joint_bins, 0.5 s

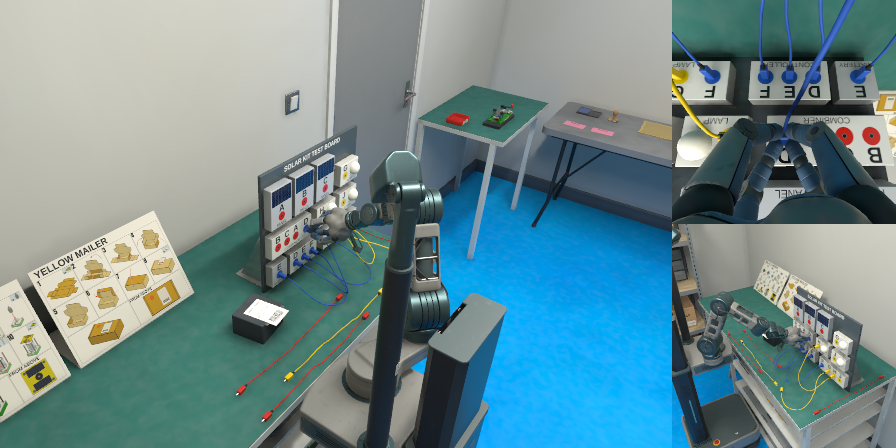R joints 104 -64 16 116 -34 0 -72, 518 -338 188, 83 3 -56, 37 72 59, 11, tips 0 -14 158, 14 0 161, 0 16 158, -16 0 158. Torso joints 585. Base. Camera -444 914 1214, 49 -69 -53, -80 -60 4

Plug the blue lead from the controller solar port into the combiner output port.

126 128 126 127 129 130 130 0 128 128 128 128 128 128 128 128 128 128 128 128 128 128 128 128
